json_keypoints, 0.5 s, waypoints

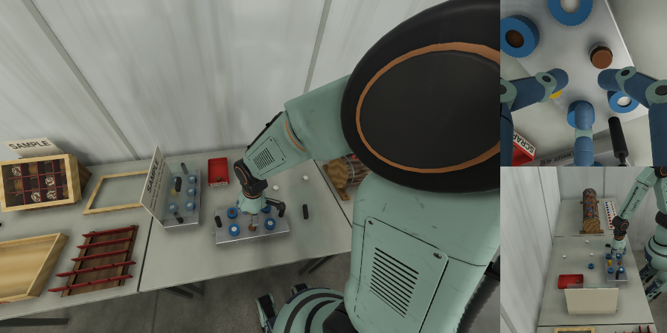R 319 111 935, 0 0 -100, -43 90 0, 31, tips 0 -24 146, 20 12 146, -21 12 145. Base. Camera 47 190 1519, 63 -17 -75, -25 -97 0
{"arm": {"points": [319.0, 111.4, 1055.4, 330.1, 88.0, 935.5, 308.2, 134.3, 935.3], "thumb": [0.0, -24.2, 145.8], "index": [19.8, 11.6, 145.8], "middle": [-20.5, 11.9, 145.4]}, "base": [0.0, 0.0, 0.000]}

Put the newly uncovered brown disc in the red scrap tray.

{"arm": {"points": [298.0, 115.6, 1046.2, 308.0, 91.6, 926.2, 286.3, 139.6, 926.3], "thumb": [0.0, -24.4, 146.4], "index": [20.9, 12.4, 146.2], "middle": [-21.0, 12.2, 146.5]}, "base": [0.2, 0.0, 0.000]}
